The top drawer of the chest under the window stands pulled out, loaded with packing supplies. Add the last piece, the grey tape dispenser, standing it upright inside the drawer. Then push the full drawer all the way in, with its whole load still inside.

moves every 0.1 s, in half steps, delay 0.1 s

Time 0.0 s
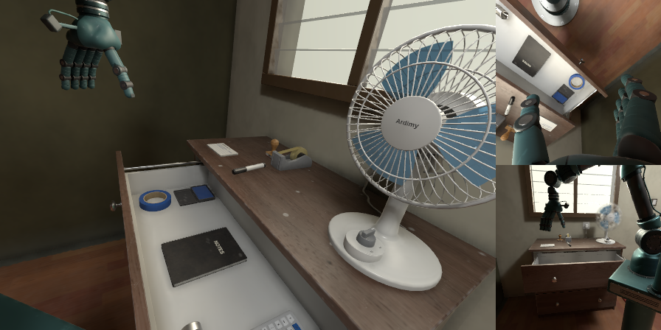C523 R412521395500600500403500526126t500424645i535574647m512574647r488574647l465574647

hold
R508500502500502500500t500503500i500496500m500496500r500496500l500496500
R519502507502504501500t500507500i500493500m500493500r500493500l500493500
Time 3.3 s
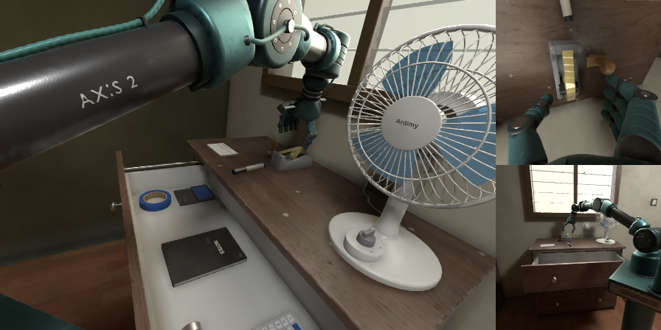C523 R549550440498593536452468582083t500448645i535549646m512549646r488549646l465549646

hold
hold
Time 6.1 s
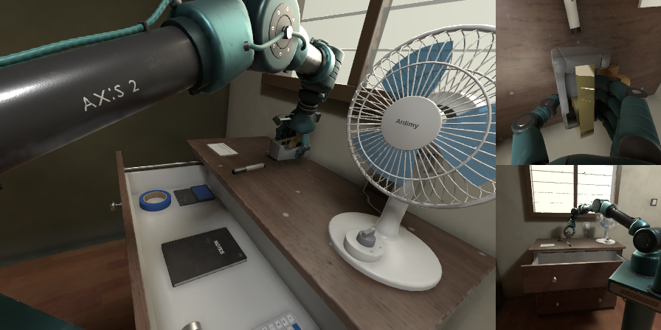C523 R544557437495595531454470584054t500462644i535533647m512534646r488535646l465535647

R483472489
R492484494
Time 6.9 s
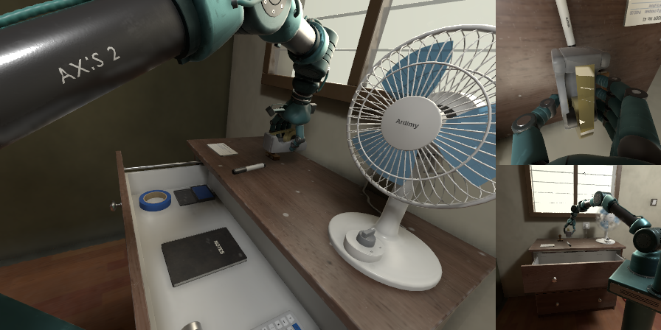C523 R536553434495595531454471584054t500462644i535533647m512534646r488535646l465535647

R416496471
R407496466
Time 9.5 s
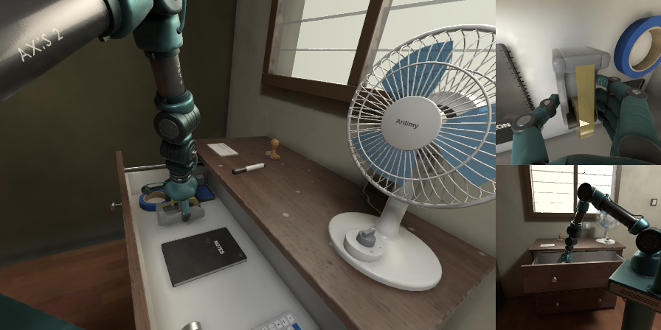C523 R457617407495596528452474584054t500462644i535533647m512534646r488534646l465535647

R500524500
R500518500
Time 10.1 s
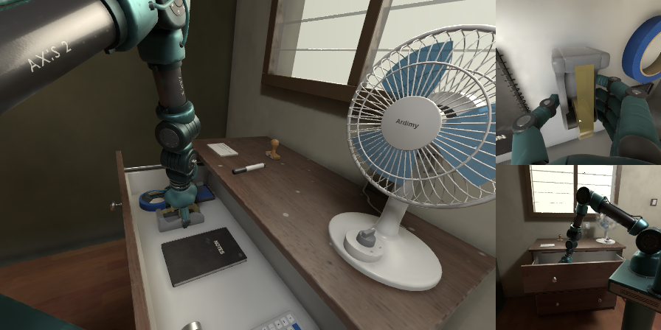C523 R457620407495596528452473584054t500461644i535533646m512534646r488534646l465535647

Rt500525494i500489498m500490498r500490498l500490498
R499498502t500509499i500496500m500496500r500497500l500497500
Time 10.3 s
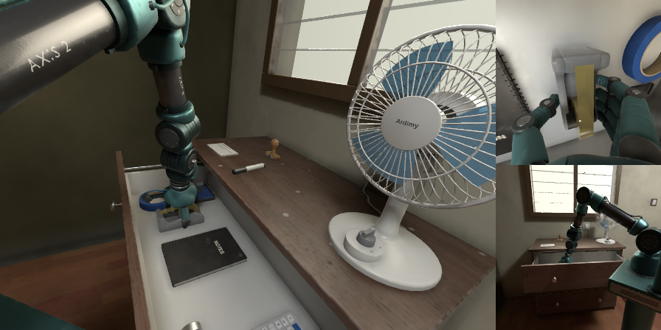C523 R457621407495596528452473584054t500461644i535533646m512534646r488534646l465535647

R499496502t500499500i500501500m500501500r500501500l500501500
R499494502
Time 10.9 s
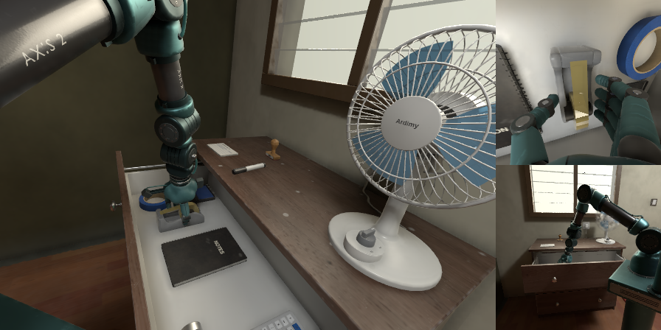C523 R457616407495596528452474584059t500458644i535535647m512535646r488536646l465536647

R500416500497508501500t500490500i500512500m500511500r500510500l500510500
R501408498497516501500t500488500i500513500m500513500r500512500l500511500
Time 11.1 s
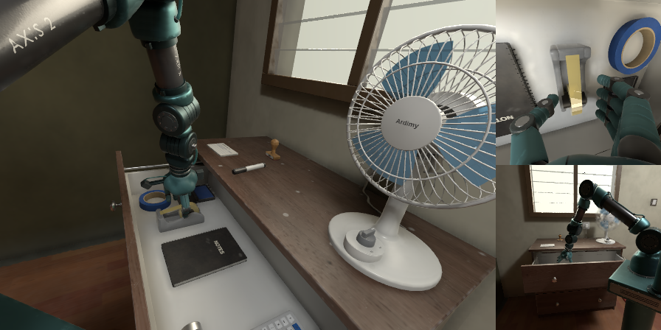C523 R457605408496596527454474585068t500455644i535541647m512541647r488542647l465542647

R498400499499522502500t500492500l500509500
R498396499499528502500
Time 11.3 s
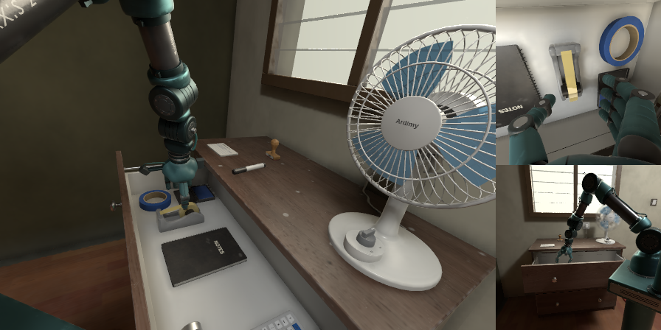C523 R457594407497596528461474588081t500449645i535548647m512548647r488548647l465548647

R493398492499534502500i500503500
R486410484498536504500
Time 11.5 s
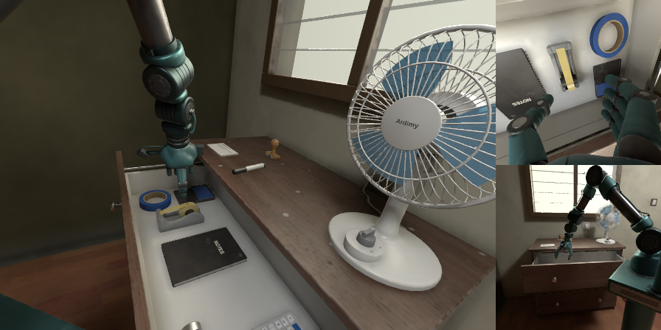C523 R456583407500596528473473592083t500448645i535549647m512550646r488550647l465550647

R474432471498536504500i500501500
R463452459499536502500
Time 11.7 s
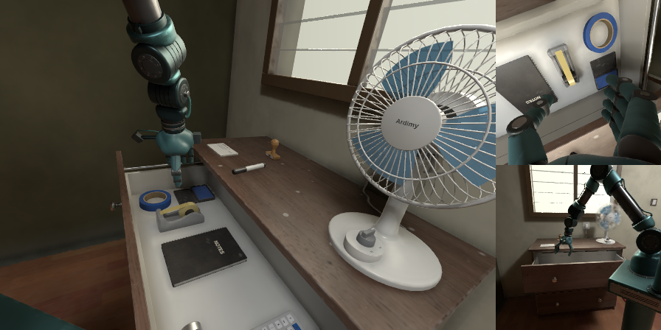C523 R454575404502596527486474595084t500448645i535550647m512550646r488550647l465550647

R453474447499536502500
R449488438498538504500
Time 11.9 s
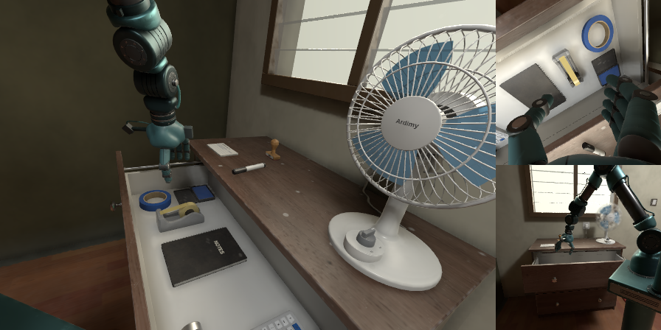C523 R449571398505596526499474596084t500448645i535550647m512550646r488550647l465550647

R444496433498538504500
R442498434499536502500
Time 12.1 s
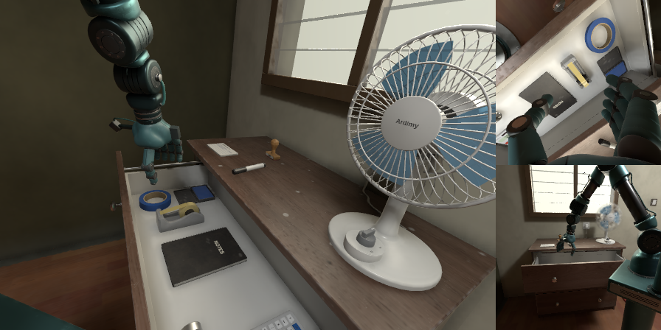C523 R443571391508596525514474596084t500448645i535550647m512550646r488550647l465550647

R441500431499536502500
R441500431498538504500
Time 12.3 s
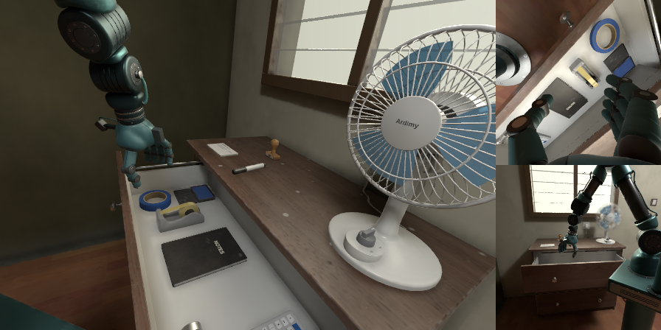C523 R437571384511597524527474593084t500448645i535550647m512550646r488550647l465550647

R443502432498536504500
R441502431498536504500
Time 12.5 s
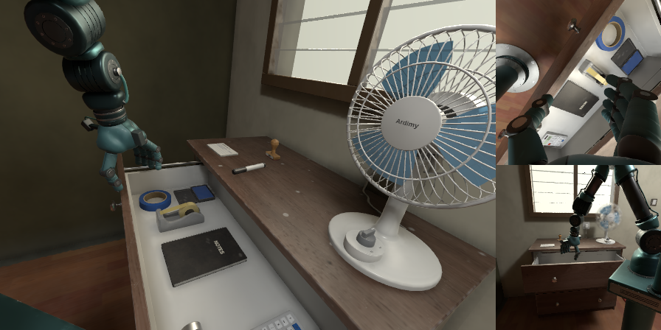C523 R430571376512597522540475588084t500448645i535550647m512550646r488550647l465550647

R443502432498538504500
R443506435498538504500
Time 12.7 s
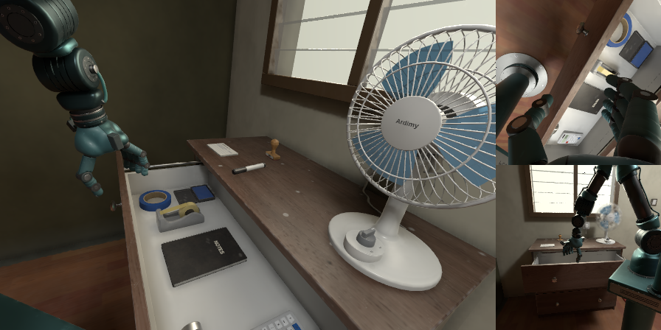C523 R424571369514597520552476582084t500448645i535550647m512550646r488550647l465550647

R448520440498538504500
R454540449498536504500
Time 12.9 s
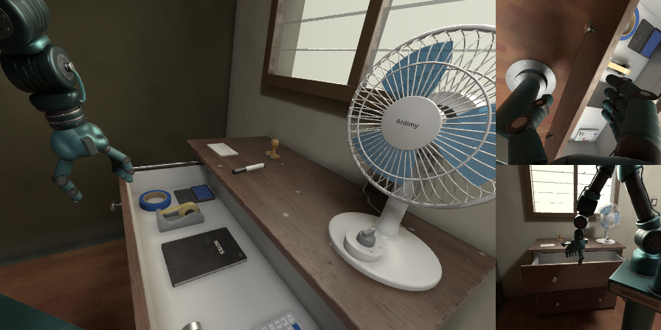C523 R418573362516597517563477574084t500448645i535550647m512550646r488550647l465550647

R466568465498532504500
R481592481499530502500
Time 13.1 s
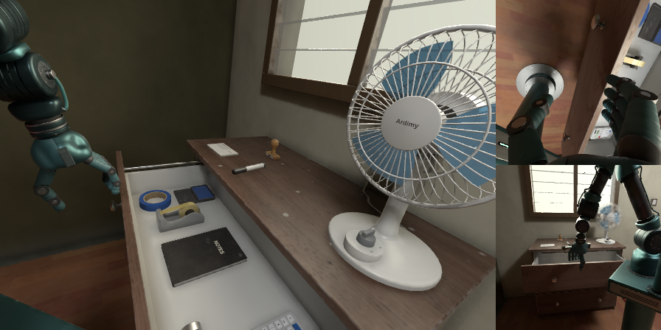C523 R414580358517597515572478565084t500448645i535550647m512550646r488550647l465550647

R493606492499526502500
R499606502499520502500
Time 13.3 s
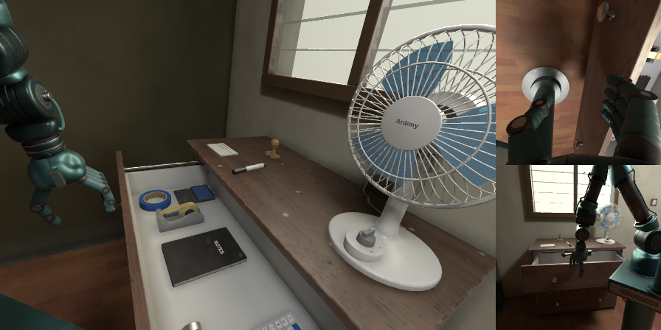C523 R413588357518598513577478559084t500448645i535550647m512550646r488550647l465550647

R509598509499516502500
R518584514500514500500
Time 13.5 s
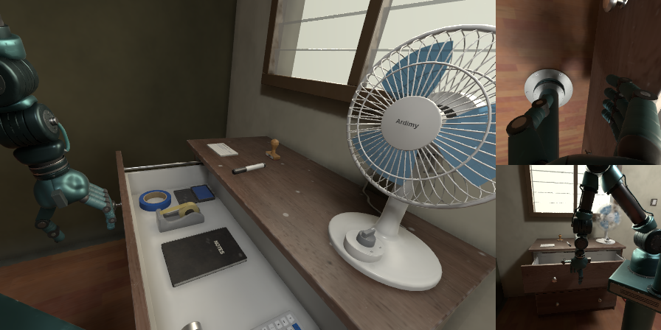C523 R414602358518598511582479553084t500448645i535550647m512550646r488550647l465550647

R530552520502510501500
R543520526503504499500
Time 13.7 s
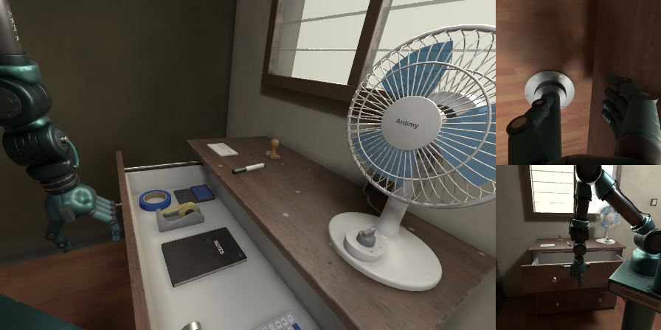C523 R417609360518598510584479549083t500448645i535550647m512549647r488549647l465550647

R557502534504500497500
R576502545502500496500m500506500r500506500
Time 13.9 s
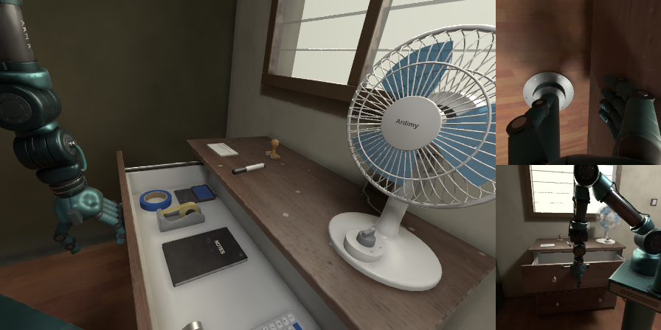C523 R421609362520597512584476549076t500448645i535543647m512542647r488543647l465543647

R589502555502500496500i500510499m500510499r500510499l500510499
R594502557502500496500i500511499m500511499r500511499l500511499
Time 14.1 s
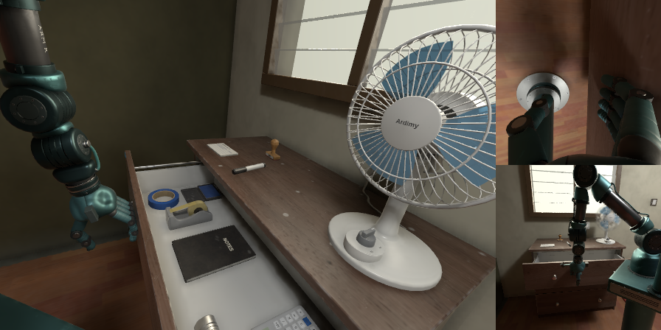C523 R427609365522597512584475548077t500447645i535543647m512543647r488543647l465543647

R596500558502500496500i500513499m500513499r500513499l500513499
R598498559502500496500i500514499m500514499r500514499l500514499
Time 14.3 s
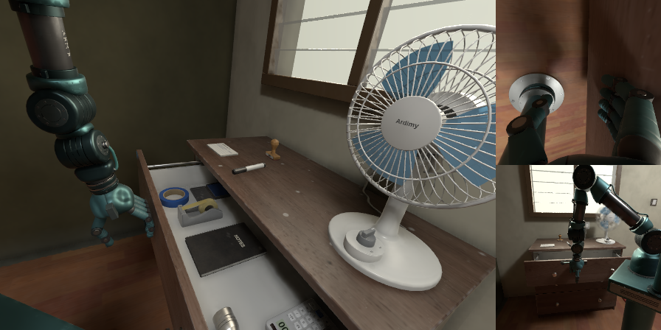C523 R438609372524596514583472548078t500447645i535544647m512544647r488544647l465544647

R598496559502498496500i500514498m500515499r500514499l500514498
R597494561505500496500i500514498m500515498r500515498l500515498
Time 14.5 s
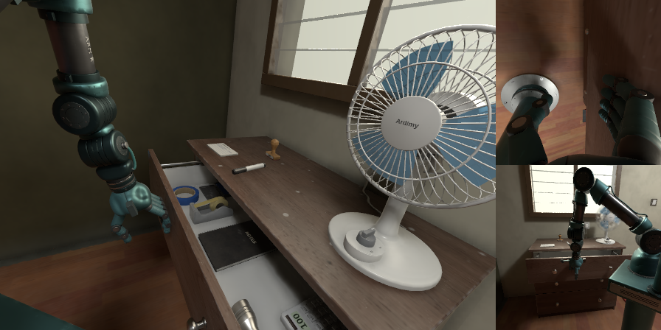C523 R447610377526596515582471548081t500447645i535546648m512546648r488546648l465546648

R597494561505500494500i500514498m500514498
R595492560504500493500i500514497m500514497r500514497l500515497
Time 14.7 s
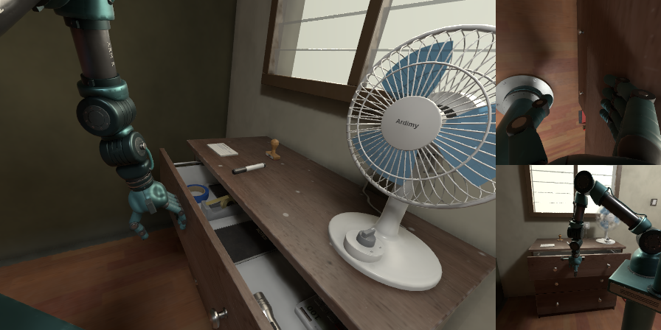C523 R456610382527595516582468548082t500447645i535548647m512548648r488548647l465547647

R592490558504500493500i500514497m500514497r500514497
R586488555505500494500r500514497l500514497
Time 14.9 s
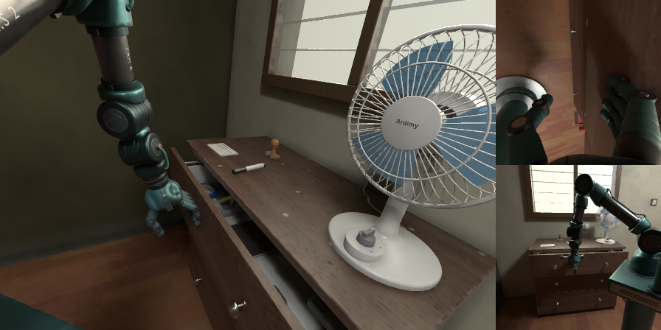C523 R464610387529594516581466548084t500448644i535550647m512550647r488550647l465550647

R573488546m500512497
R558490536
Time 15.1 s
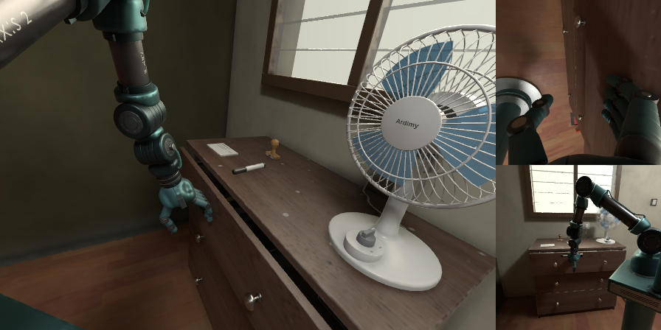C523 R471610391531594518581465547086t500448644i535552646m512552646r488552646l465552646

R546492528502500496500r500510498
R544492527r500509498l500509498
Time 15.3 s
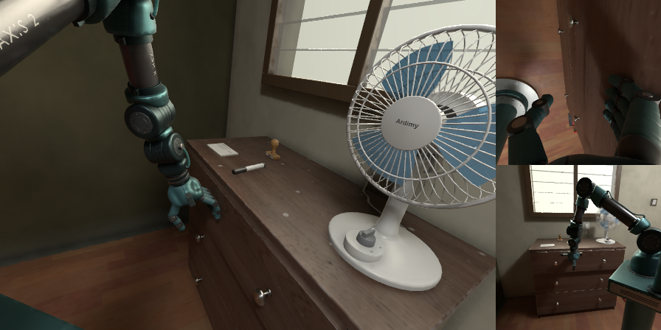C523 R475610393531593518580464547087t500448644i535553646m512553646r488553646l465553646

R541490525i500508499m500508499r500508499
R537490524i500507499l500508499
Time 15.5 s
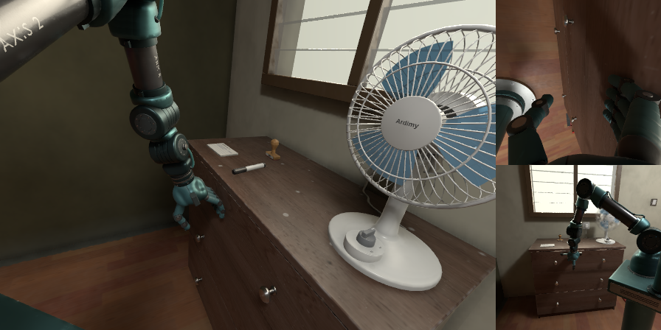C523 R478610395532593518580463547087t500448644i535553646m512553646r488553646l465553646

R527490518m500507499r500507499
Ri500507499l500508499
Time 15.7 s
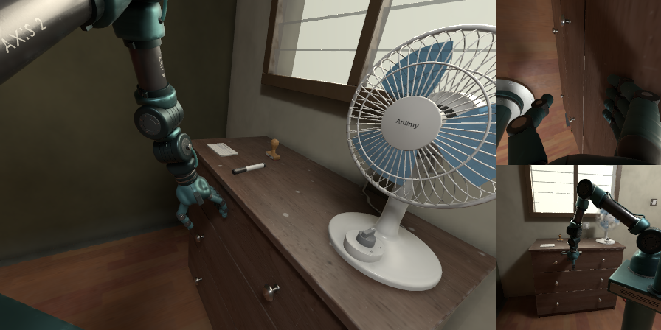C523 R478610395532593518580463547085t500448645i535552647m512551647r488551647l465551647

Rm500509499r500509498
hold
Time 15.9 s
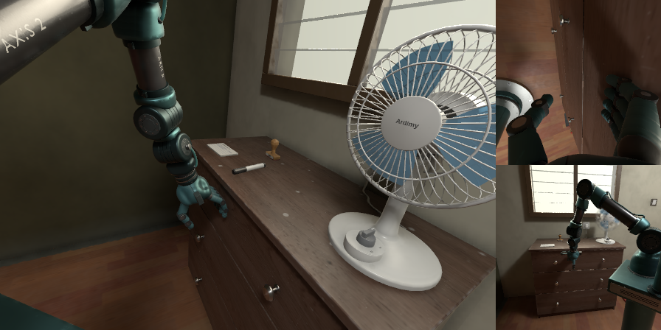C523 R479610395533592519580462547084t500448645i535550647m512550647r488550647l465549647

R518492514
R510490507l500511498
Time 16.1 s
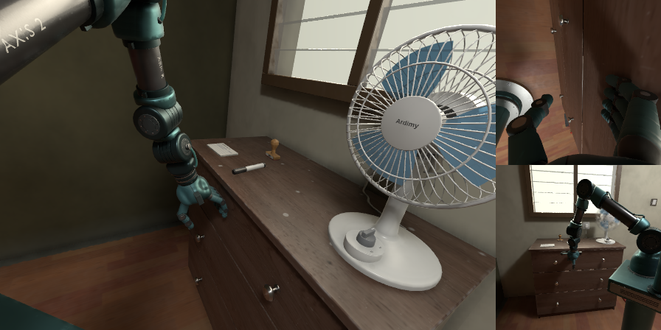C523 R479610395533592519580462547084t500447645i535550647m512550647r488549647l465549647

R499486502
R480480490
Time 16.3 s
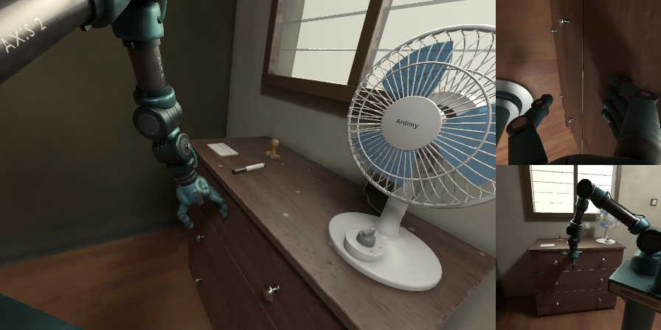C523 R478609395533592519580462547087t500447645i535553647m512553647r488553646l465553646

R461478480i500506499
R439478466i500497500m500497500r500498500l500498500
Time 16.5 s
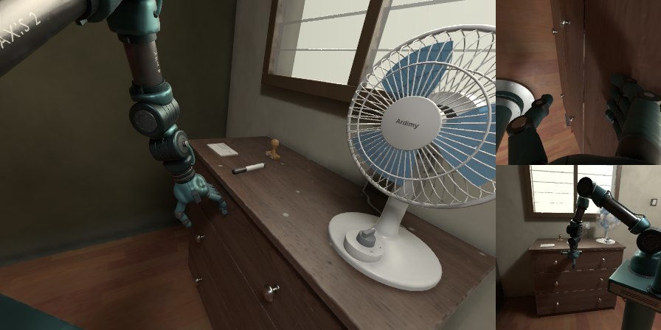C523 R474607393533593519580462547093t500447645i535558646m512559646r488559645l465559645

R431478460i500493501m500493501r500493501l500493501
R436480463500500500500i500493501m500492501r500492502l500492502
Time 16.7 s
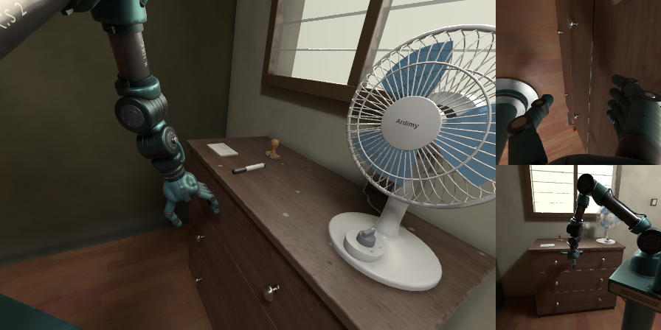C523 R467605389532593519580463547089t500448644i535555646m512556646r488556645l465557645

R447482468i500495501r500494501l500494501
R461488475
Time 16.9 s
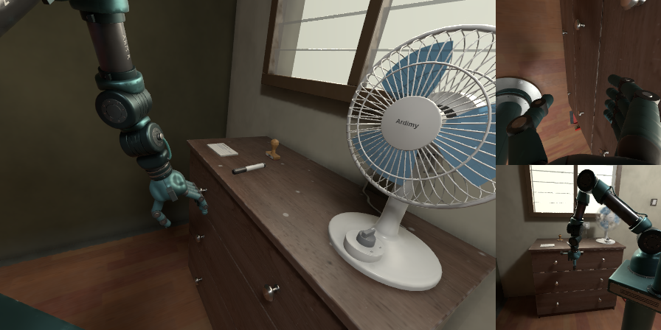C523 R461603385533593519580462546085t500448644i535552647m512552647r488552646l465552647

R474492485
R488496492
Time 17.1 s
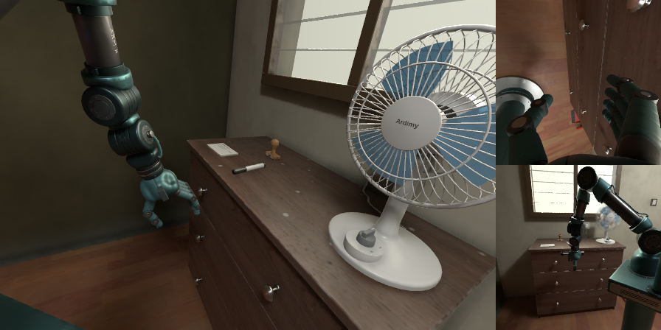C523 R458602383532593519580462546085t500447645i535551647m512551647r488551646l465551646

R496498498
R500500500
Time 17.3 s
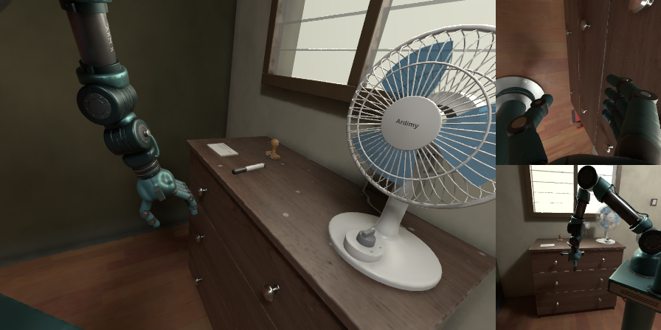C523 R457601383532593519580462546085t500447645i535551647m512551647r488551646l465551646

hold
hold
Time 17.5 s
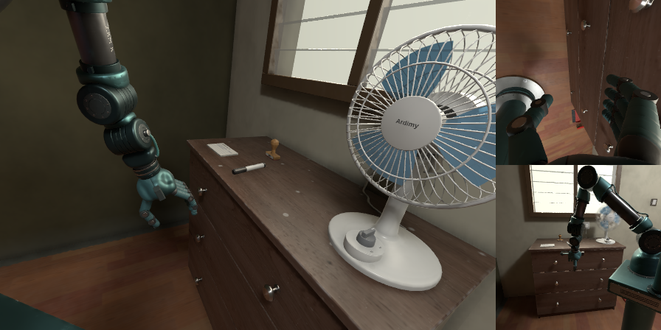C523 R457601383532593519580463547085t500447645i535551647m512551647r488551646l465551646

hold
hold
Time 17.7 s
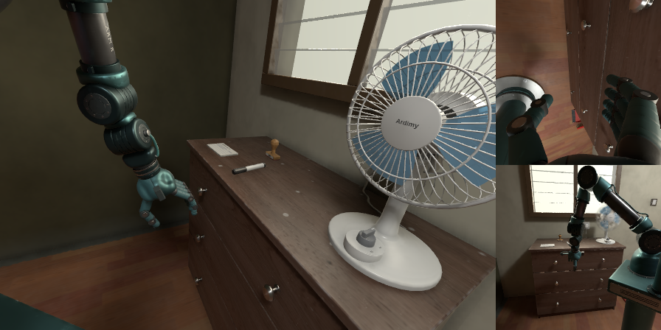C523 R457601383532593519580463547085t500447645i535551647m512551647r488551646l465551646

hold
hold
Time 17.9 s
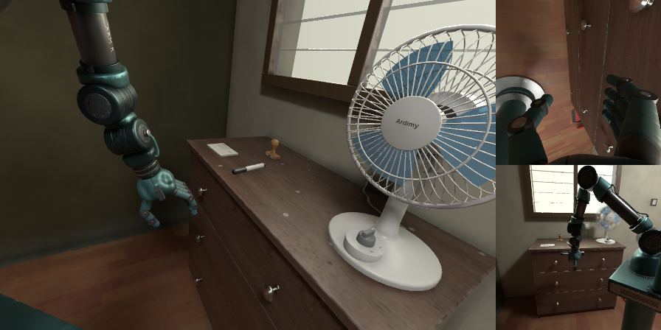C523 R457601383532593519580463547085t500447645i535551647m512551647r488551646l465551646

hold
hold
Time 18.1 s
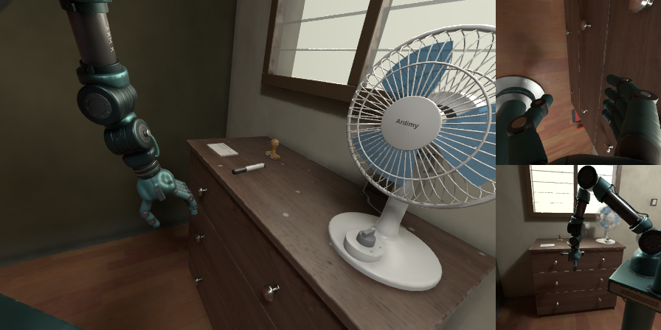C523 R457601383532593519580463547085t500447645i535551647m512551647r488551646l465551646

hold
hold
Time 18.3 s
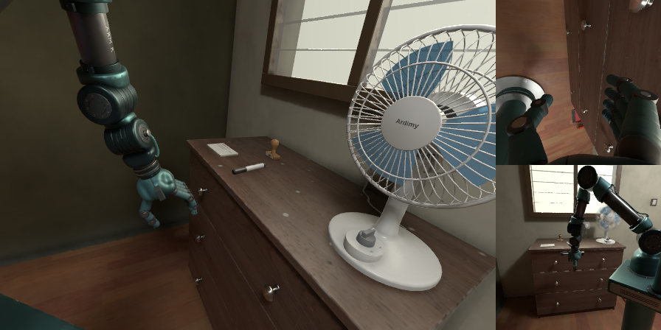C523 R457601383532593519580463547085t500447645i535551647m512551647r488551646l465551646

hold
hold
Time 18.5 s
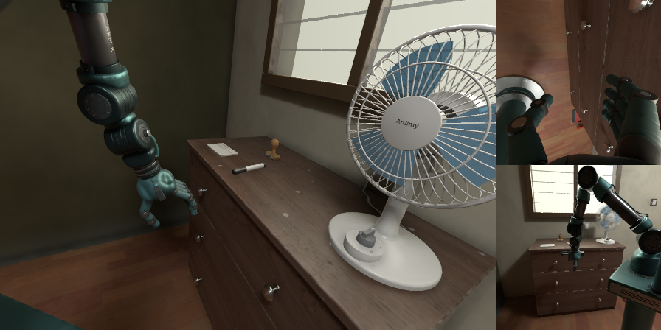C523 R457601383532593519580463547085t500447645i535551647m512551647r488551646l465551646

hold
hold
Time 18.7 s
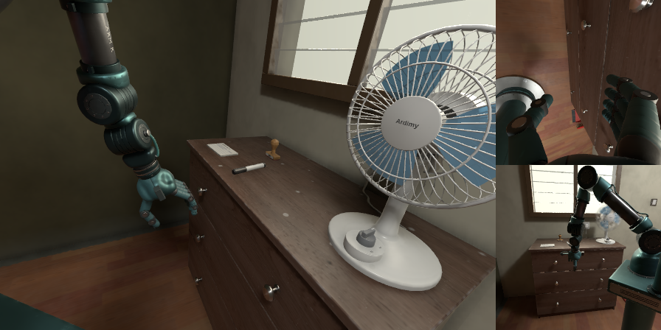C523 R457601383532593519580463547085t500447645i535551647m512551647r488551646l465551646

done
